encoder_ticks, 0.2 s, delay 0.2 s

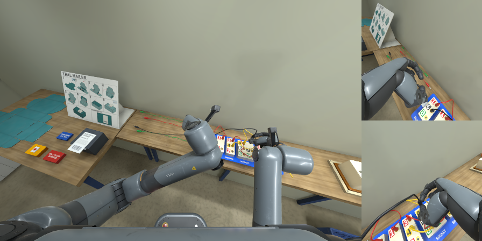R joints -22 -3 3 141 -6 -71 73, 448 -338 144, 59 39 -70, 42 -90 -15, 0, tips 15 36 108, 25 56 110, 6 45 63, -14 43 56. L joints 26 5 -59 117 -20 -103 129, 484 -89 206, 46 -56 -69, -64 -75 18, 7, tips 17 -30 107, 25 -63 109, 6 -43 75, -13 -41 67. Torso joints 718. Base. Head 0 48. Camera 129 0 621, 67 0 -74, 0 -100 0
1798,2019,2084,3657,1984,1237,2878,0,15,36,108,25,56,110,6,45,63,-14,43,56,2340,2109,1379,3378,1816,875,3514,7,17,-30,107,25,-63,109,6,-43,75,-13,-41,67,718,0,0,2048,2047,2593

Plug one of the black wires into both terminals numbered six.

1700,2121,2031,3581,1978,1396,3001,0,19,49,102,24,43,102,6,45,63,-14,43,56,2340,2109,1380,3378,1816,875,3514,7,17,-30,107,25,-63,109,6,-43,75,-13,-41,67,718,0,0,2048,2047,2593
